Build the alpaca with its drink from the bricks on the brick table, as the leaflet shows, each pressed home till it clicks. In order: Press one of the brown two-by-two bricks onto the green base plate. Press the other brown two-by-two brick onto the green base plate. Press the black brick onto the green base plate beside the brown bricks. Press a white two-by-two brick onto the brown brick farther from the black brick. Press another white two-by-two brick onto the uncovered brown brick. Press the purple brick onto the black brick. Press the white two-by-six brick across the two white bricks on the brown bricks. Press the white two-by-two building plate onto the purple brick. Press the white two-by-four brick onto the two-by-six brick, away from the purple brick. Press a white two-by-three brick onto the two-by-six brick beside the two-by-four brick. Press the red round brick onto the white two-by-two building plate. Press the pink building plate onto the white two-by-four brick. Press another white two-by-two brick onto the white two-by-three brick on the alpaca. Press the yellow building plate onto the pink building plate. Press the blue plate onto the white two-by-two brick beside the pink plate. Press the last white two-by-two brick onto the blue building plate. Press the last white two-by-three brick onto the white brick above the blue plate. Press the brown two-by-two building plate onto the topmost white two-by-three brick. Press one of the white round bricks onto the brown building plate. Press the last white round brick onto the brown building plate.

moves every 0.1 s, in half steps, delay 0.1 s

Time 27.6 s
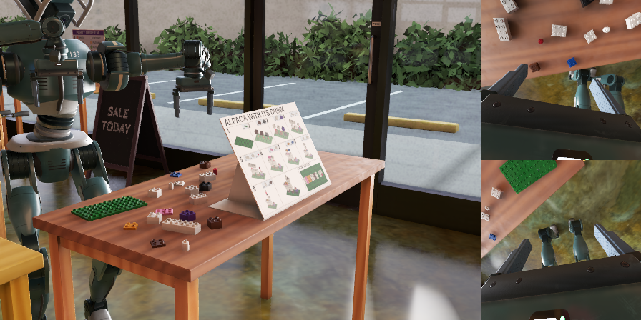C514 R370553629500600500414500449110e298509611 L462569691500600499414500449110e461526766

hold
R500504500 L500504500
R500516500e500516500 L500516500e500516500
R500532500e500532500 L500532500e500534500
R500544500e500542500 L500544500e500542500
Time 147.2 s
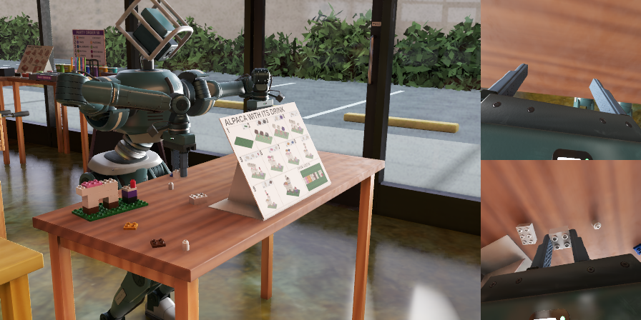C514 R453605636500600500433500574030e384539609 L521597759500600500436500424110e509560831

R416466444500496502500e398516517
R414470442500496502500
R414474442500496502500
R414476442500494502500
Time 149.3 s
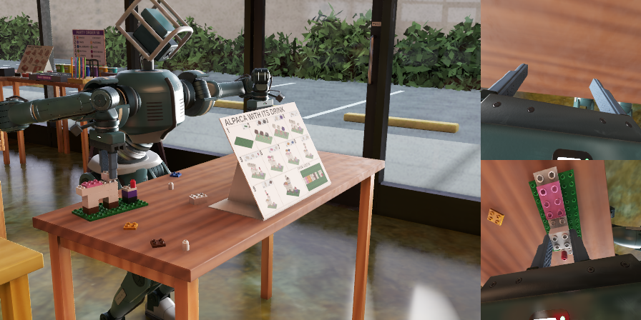C514 R409600606499600500428499569030e338560623 L521597759500600500436500424110e509560831

R500508500
R500512500
R500516500
R500518500
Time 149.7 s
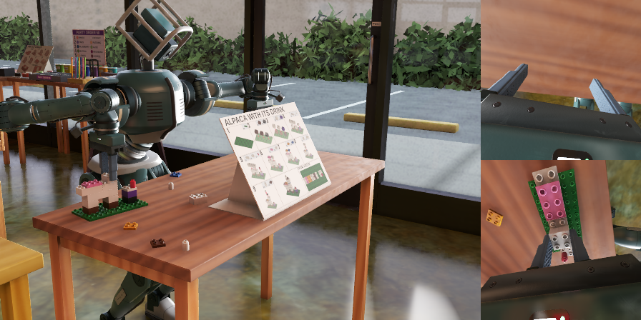C514 R409601606499600500428499569030e338560623 L521597759500600500436500424110e509560831

R500522500
hold
hold
R500512500
R500502500502500500510
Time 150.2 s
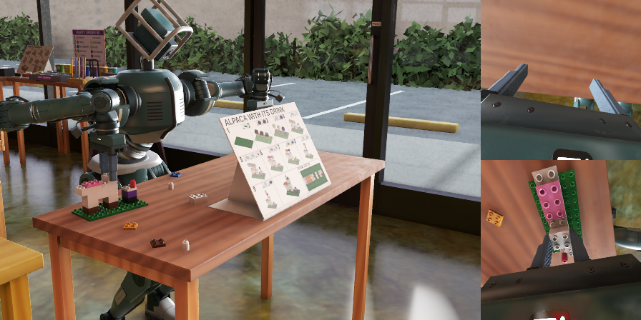C514 R409601606499600499428500569030e338560623 L521597759500600500436500424110e509560831

R500500500
hold
hold
hold
hold
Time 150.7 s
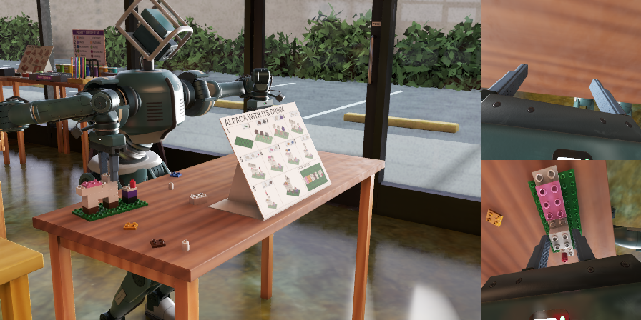C514 R409601606499600500428499569040e338560623 L521597759500600500436500424110e509561831

R500488500
R500476498
R507458491500492500500
R515446477500484500507
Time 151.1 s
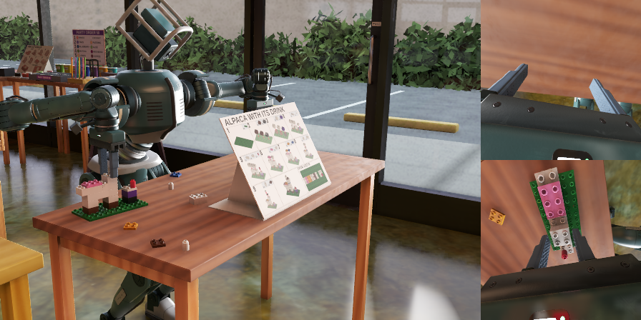C514 R409597605499600500427499568040e338559622 L521597759500600500436500424110e509560831

R528460451500476500500
R538482430500470500500e545458475
R543502424500466500500
R540512428498464498500
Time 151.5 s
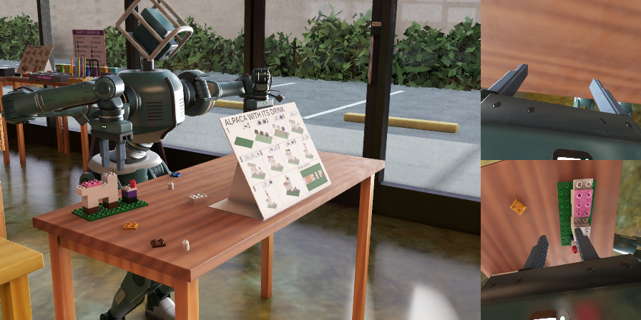C514 R416590594499600501415499553047e346552618 L521597759500600500436500424110e509560831

R537524434498464498500
R535530433498464500500
R535540437498464500500
R532552445498466500500
